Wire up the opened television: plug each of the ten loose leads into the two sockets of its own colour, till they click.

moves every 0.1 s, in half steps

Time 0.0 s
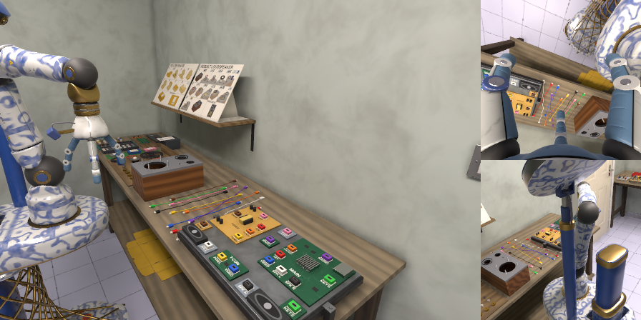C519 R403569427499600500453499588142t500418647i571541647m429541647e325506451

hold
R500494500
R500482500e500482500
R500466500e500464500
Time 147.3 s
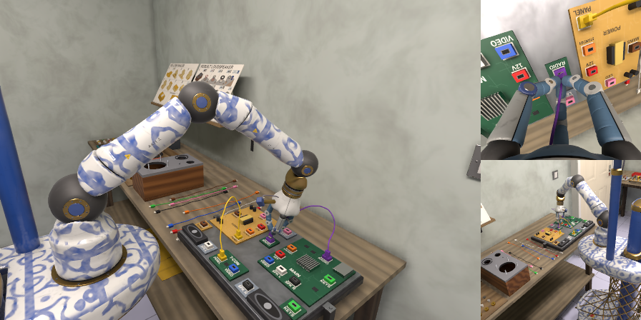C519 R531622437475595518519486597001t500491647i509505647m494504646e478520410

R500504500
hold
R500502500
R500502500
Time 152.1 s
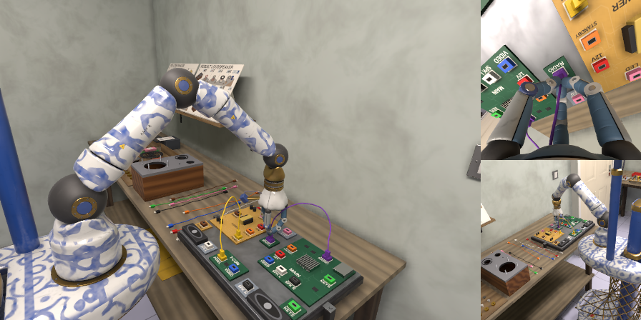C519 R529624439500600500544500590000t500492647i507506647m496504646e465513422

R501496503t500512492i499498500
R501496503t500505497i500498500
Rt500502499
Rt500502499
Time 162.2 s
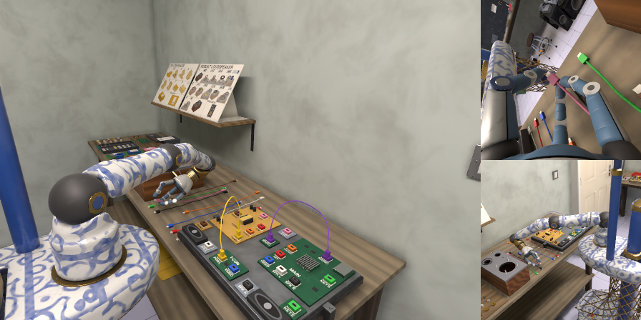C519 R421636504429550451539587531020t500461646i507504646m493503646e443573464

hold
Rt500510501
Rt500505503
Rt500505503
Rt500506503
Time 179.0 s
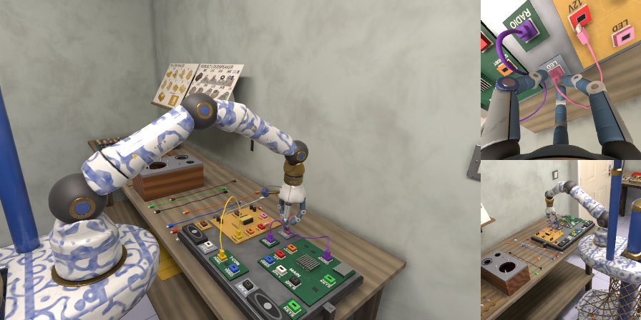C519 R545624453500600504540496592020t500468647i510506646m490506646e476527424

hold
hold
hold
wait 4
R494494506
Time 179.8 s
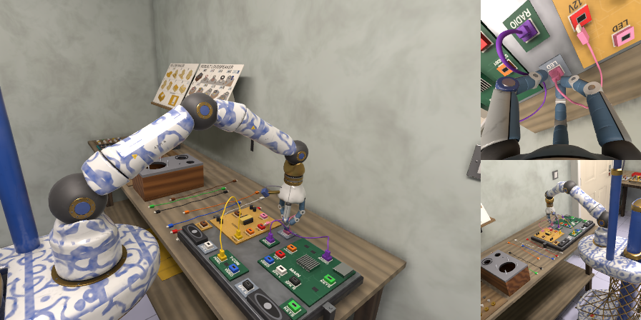C519 R545624453500600504540496592015t500468646i507504646m493503646e476527424

R485490512
R481486517506502502500
R480486520514506507500
R477486523527510514500
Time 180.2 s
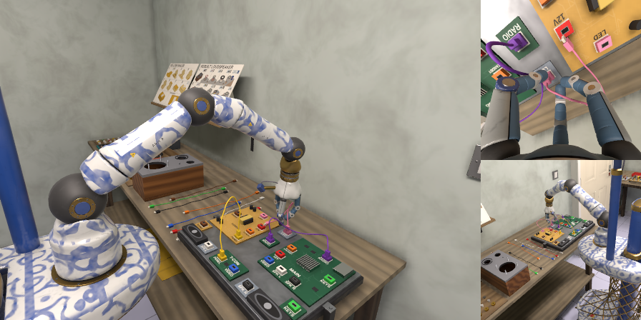C519 R541622457497599511543491590015t500468646i507504646m493503646e474524424

R478484526540512519500e514486461
R480484533549514524500e524496451
R482486538552516527500
R486488538549514529500
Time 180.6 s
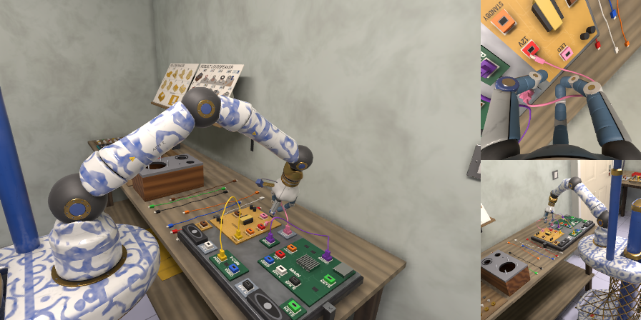C519 R536618466483587545556471578016t500468646i507504646m493503646e479523414

R491488537545512527500
R494490534540510525500
R495492530532508522500
R497494526521506514500
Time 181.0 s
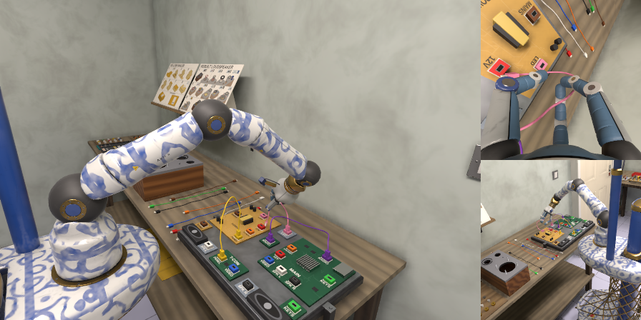C519 R534616474473569567567463565016t500468647i507504646m493503646e486529406

R498496523512502507500
R499496515
hold
hold
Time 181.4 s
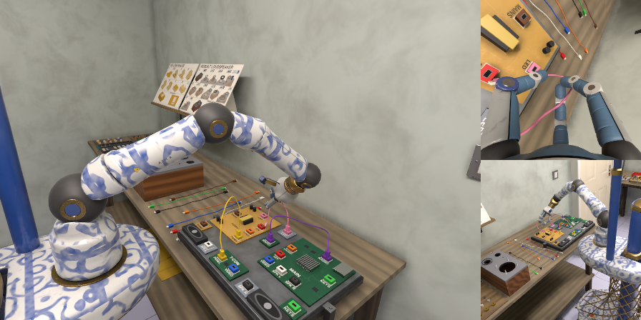C519 R534615476472566570568462563016t500468647i507504646m493503646e487531406

hold
hold
hold
Rt500510500
Rt500506503
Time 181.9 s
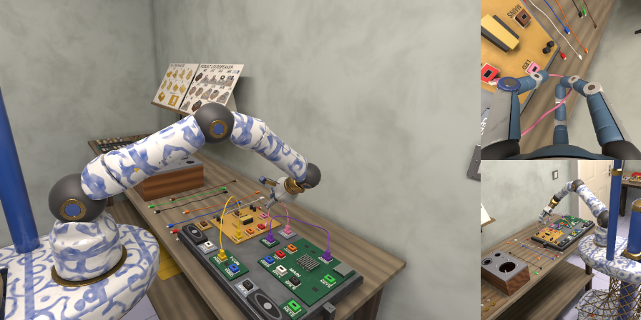C519 R534615476472566570568462563012t500472647i507504646m493503646e487531406

Rt500506503
Rt500507502
Rt500511499
Rt500513498
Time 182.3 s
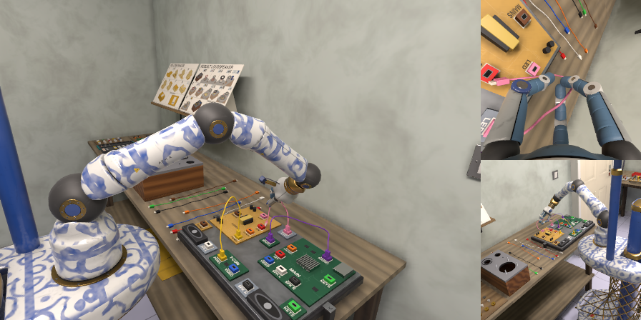C519 R534615476472566570568462563007t500480649i507504646m493503646e487531406

Rt500512497
hold
Rt500504499
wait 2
Ri506504500
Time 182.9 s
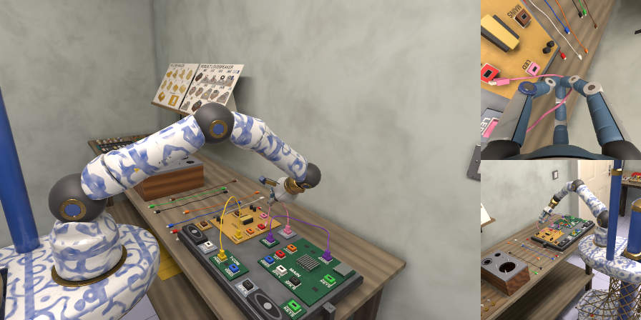C519 R534615476472566570568462563001t500491647i507504646m493504646e487531406

hold
hold
Ri506504500
Ri507504500
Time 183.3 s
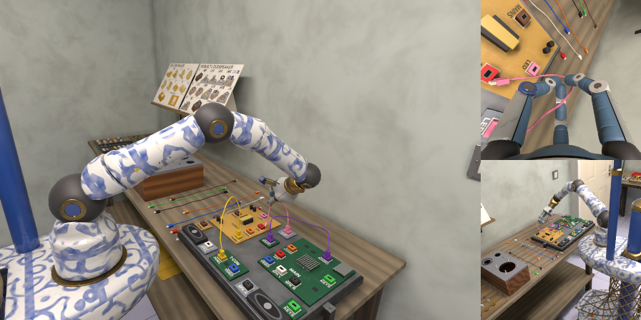C519 R534615476472566570568462563005t500491647i514508646m494504646e487531406

Ri507504501
Ri506503501
hold
hold
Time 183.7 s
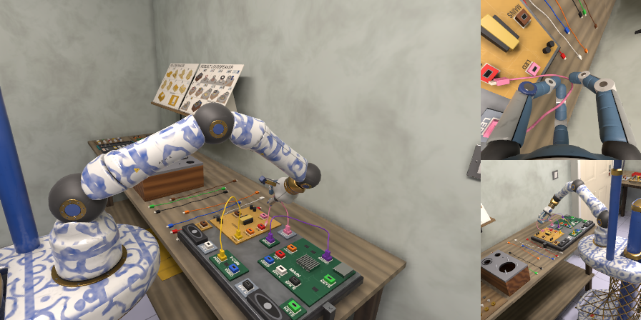C519 R534615476472566570568462563010t500491647i521512647m494504646e487531406

R494490511502500501500
R490478522
R487470531504500501500
R486466539508500503500
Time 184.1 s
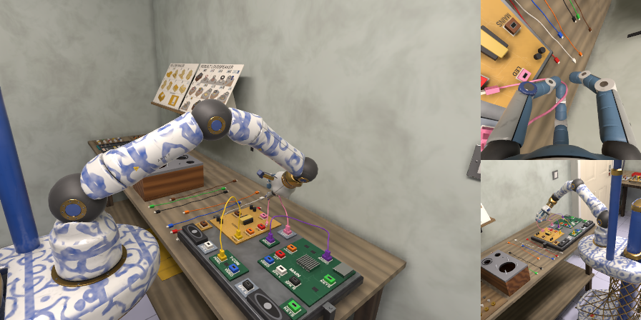C519 R532610482472564571568461562011t500491647i521512647m494504646e486529407

R482466549509500503500
R478466556509500503500
R476470561
R474474565
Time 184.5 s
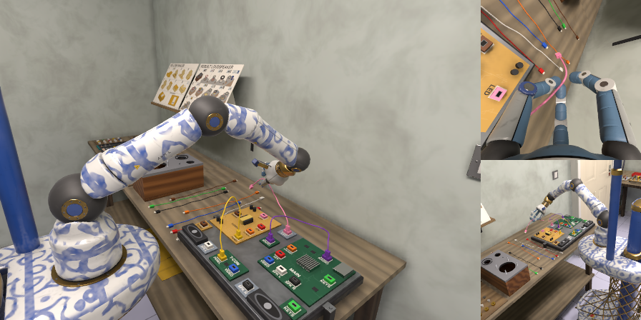C519 R527603494470560574569460560011t500491647i521512647m494504646e483528410

R476482561
R478490554
R482494544
R486498538502502501500
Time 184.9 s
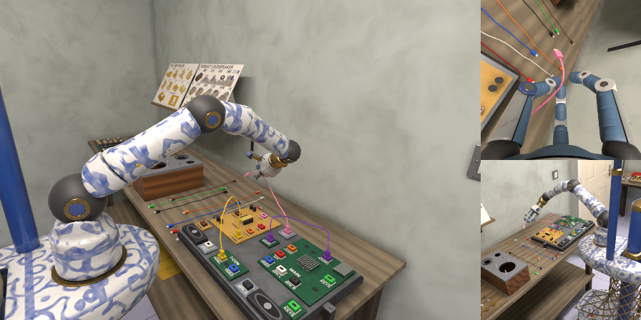C519 R522601505470560574569460560011t500491647i521512647m494504646e481528416

R489500530
R491500520
R494500511
hold
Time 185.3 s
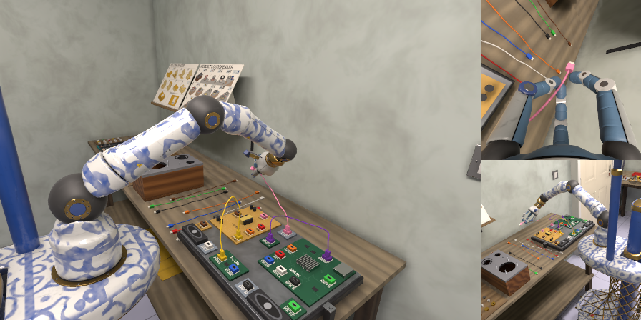C519 R521601509471560575570460559010t500491647i521512647m494504646e480528418

hold
hold
hold
hold
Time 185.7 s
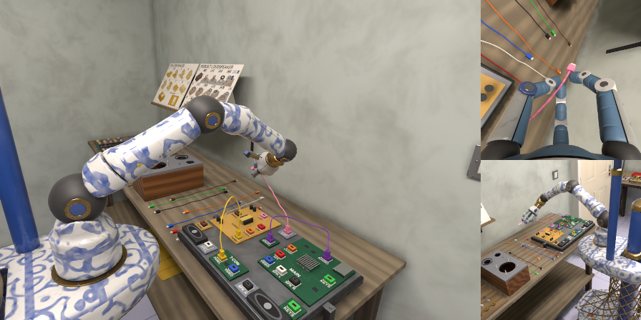C519 R521601509471559575570460559010t500491647i521512647m494504646e480528418

Ri494497500
hold
hold
hold
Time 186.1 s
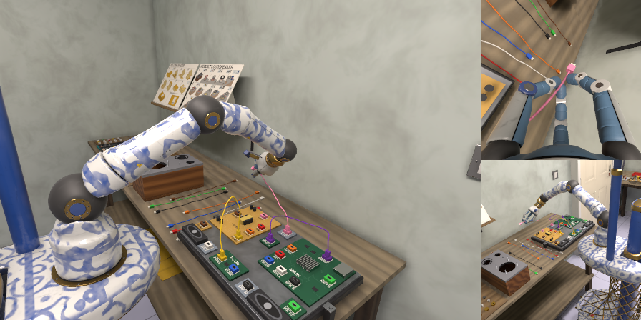C519 R521601509471559575570459559006t500491647i516509647m494504646e480528418

hold
hold
hold
hold
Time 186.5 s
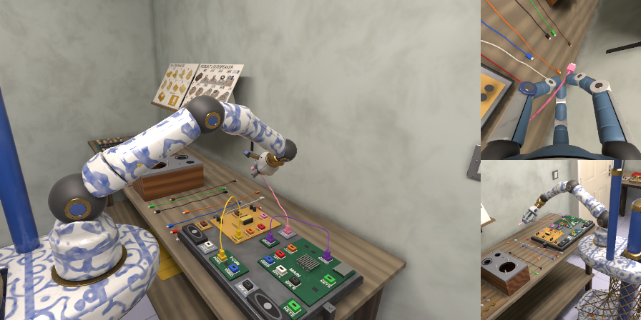C519 R521601509471559575570459559006t500491647i515509647m494504646e480528418

hold
R496498511
R492498523500504500500
R490500526500506500500
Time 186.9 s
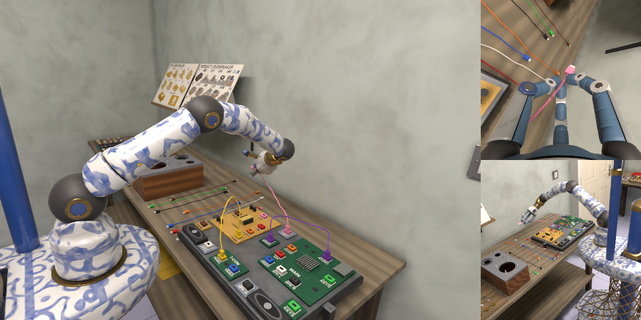C519 R520601512472559575571460558006t500491647i515509647m494504646e480528419

R490500522500506500500
R492500516500504500500
R495498513
R497498508500502500500i501500500
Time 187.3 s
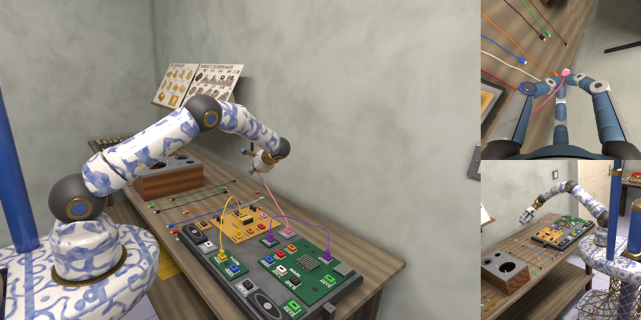C519 R518601516474560576572460556005t500491647i514509647m494504646e479528421

hold
R501500492
R505500485
hold
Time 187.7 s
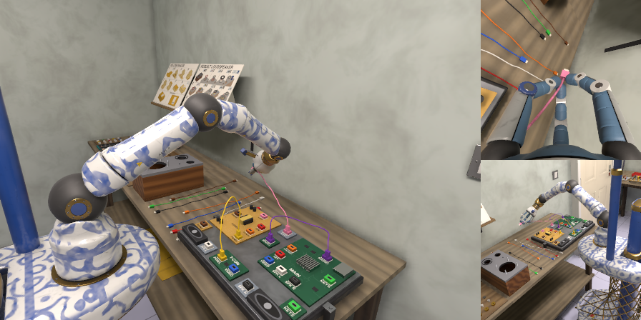C519 R519601514474559576572460556006t500491647i515509647m494504646e479527420

R501500496
hold
hold
Ri496498501
hold
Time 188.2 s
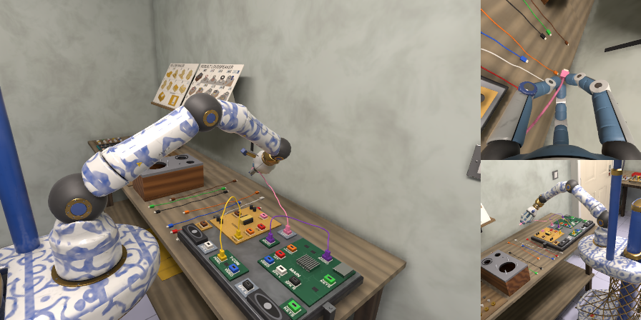C519 R519601514474560576572460556005t500491647i514508647m494504646e479527420

hold
Ri495497500
Ri495497499
Ri495497499
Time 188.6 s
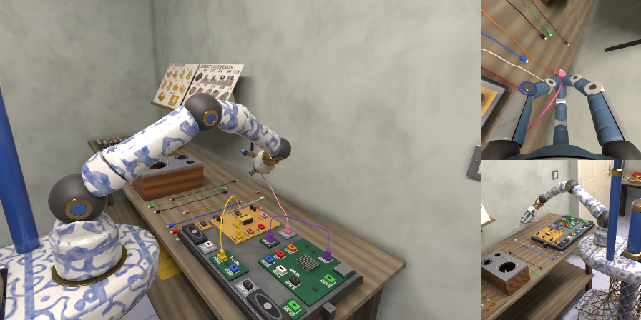C519 R519601514474560576572460556002t500491647i510506648m494504646e479527420

Ri493496497
Ri496497498
Ri497499499
Ri498499499
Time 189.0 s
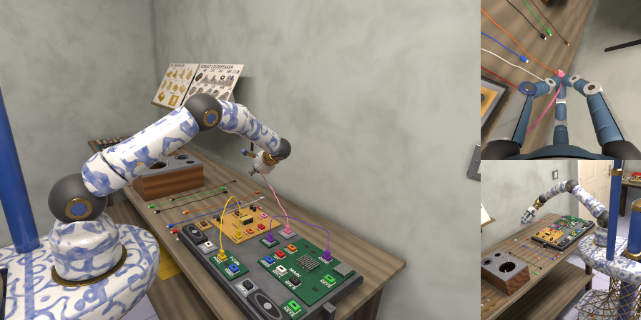C519 R519601514474560576572460556001t500491647i509505648m494504646e479527420

hold
hold
R507498481498500499500
R514498462494500498500
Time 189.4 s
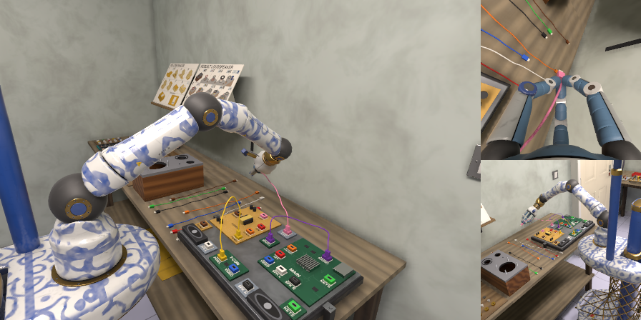C519 R520601511475560576572460556001t500491647i509505648m494504646e479527419

R517498449481500493500
R516496440466500488500
R512492432451502482500e450458527
R511490428440504478500
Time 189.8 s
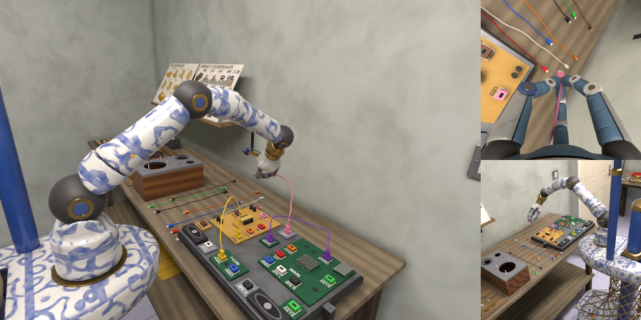C519 R523601499481578560569467564001t500491647i509505648m494504646e473520420

R510492427434504476500
R510496425432504475500i496498498
R512506432436504477500i496498497
R510522444445502480500i495498497
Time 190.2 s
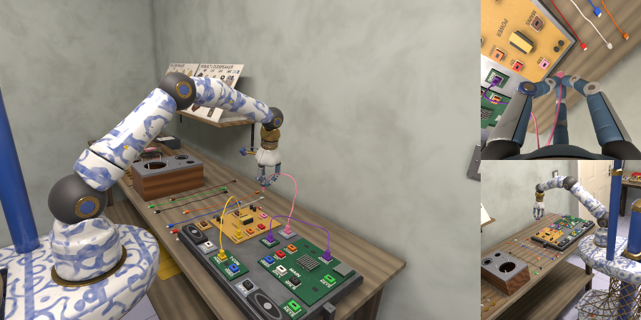C519 R526601482498598518567488573001t500491647i509505648m494504646e462516429

R506542460462502486500
R503554475479502492500i493497496
R500550487i495497498
R501538496i497498499
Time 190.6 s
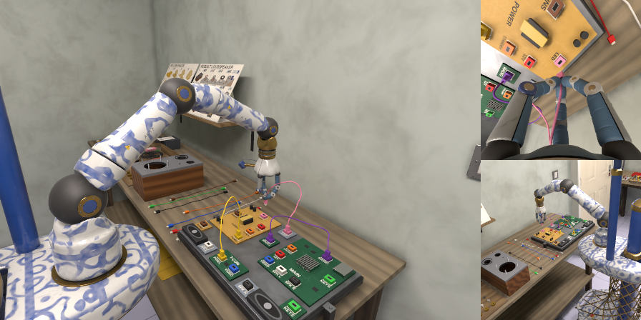C519 R527612475505600500567497574001t500491647i508505647m494504646e460519434

R500520500
Ri496498498
Ri495497497
Ri494497496
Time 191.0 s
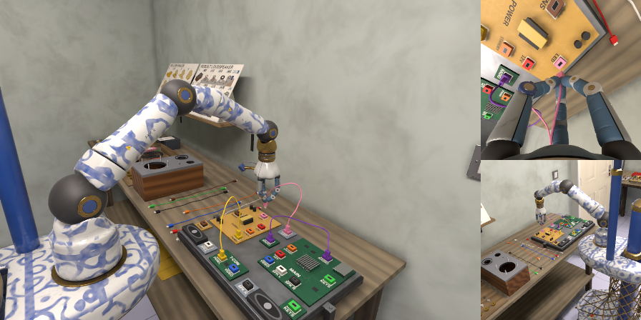C519 R527614475505600500567497574001t500491647i508504647m494504646e461520435

R498500499498498499500i493497496
R492506505491498495500i492497495
R485512512483500488500i491496495
R481516517475500480500i491496494
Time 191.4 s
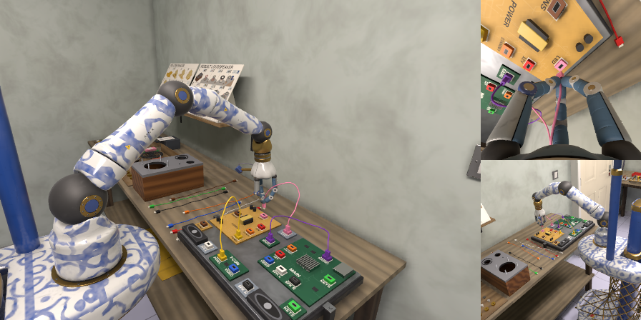C519 R526616476509599494567498575001t500491647i508504647m494504646e458521438

R479518516470498478500i490495494
R484520514473498482500
R492518510481498487500i489495493
R499514502492500493500i488494493
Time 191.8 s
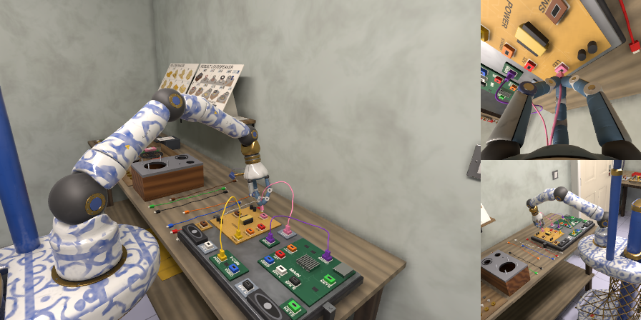C519 R523620478523594475566504575001t500491647i508504647m494504646e450527448

R503510499497500497500i487494493
Ri487494492
Ri486493492
R501500498
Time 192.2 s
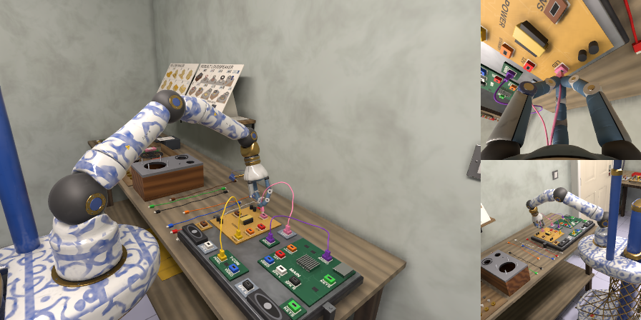C519 R524621478524594475566504575001t500491647i507504647m494504646e450528449

Ri485493491
hold
Ri487495492
hold
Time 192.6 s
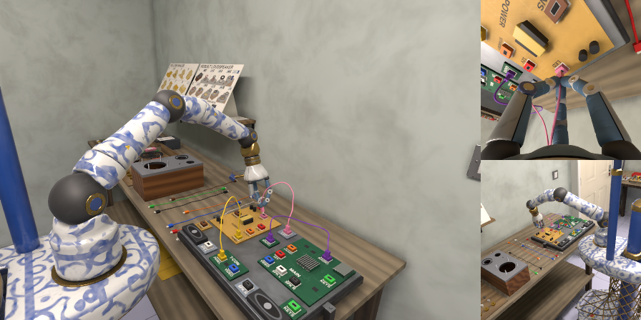C519 R524621478524594475566504575001t500491647i507504647m494504646e450528449

hold
Ri487496492
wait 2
Ri493498496
Ri497499499
Ri498500499
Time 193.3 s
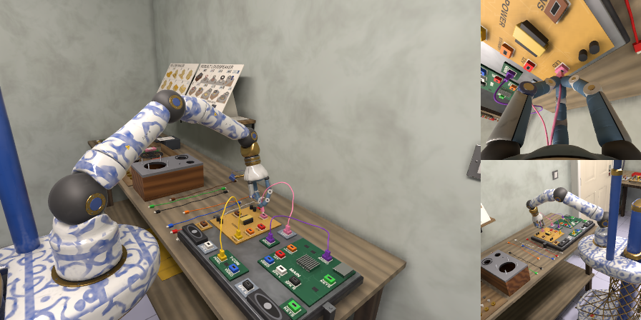C519 R524621478524594475566504575001t500491647i508504647m494504646e450528449

Ri499500500
hold
hold
hold
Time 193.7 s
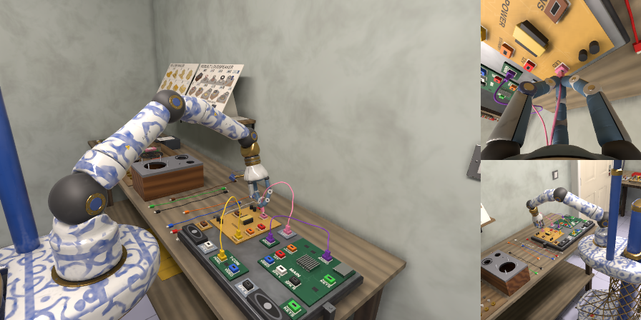C519 R524621478524594475566504575001t500491647i508505647m494504646e450528449

hold
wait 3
R501500503
hold
R502502501
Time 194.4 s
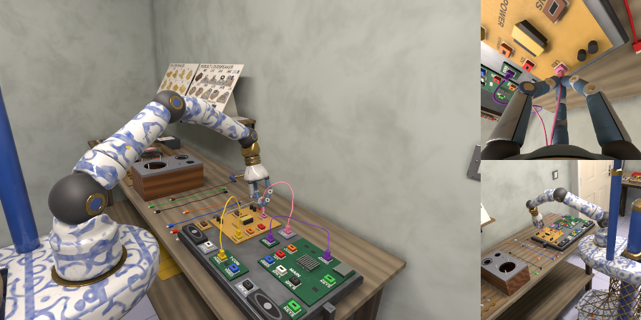C519 R524621478524594475566504575001t500491647i508505647m494504646e450529449

R503504497
R503504497
R503504499
hold
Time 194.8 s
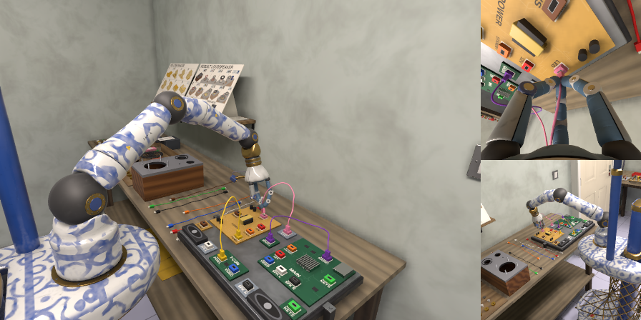C519 R525622478524594475566504575001t500491647i508505647m494504646e451529449

R502502501
hold
R500502500i499499499
R496502501500492500500i498499498
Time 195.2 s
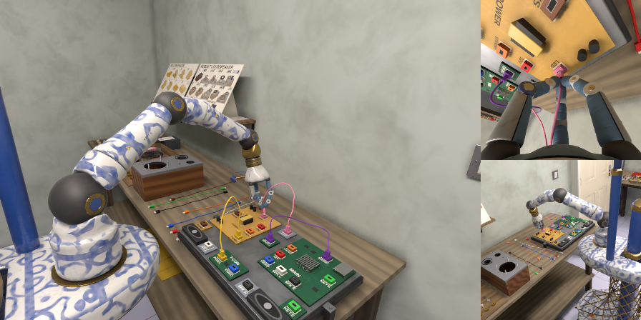C519 R525622478524594475565504576001t500491647i508505647m494504646e451530449

R494500504500484500500i497498498
R497498503500486500500i498499499
R500500500502492501500
R504502495509498510500i499499500
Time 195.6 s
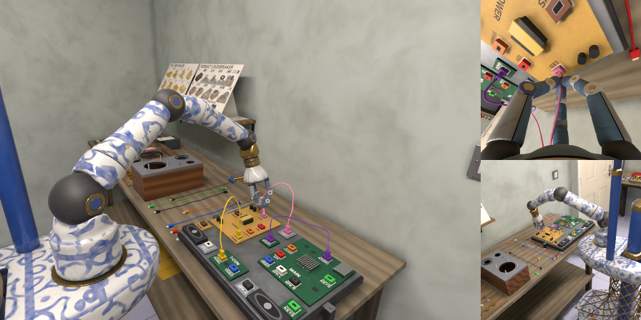C519 R524623479525594478558503581001t500491647i508505647m494504646e450528448

R509500488517500519500
R512500485522502523500
R511502487522502523500
R511502487522502523500i498499499
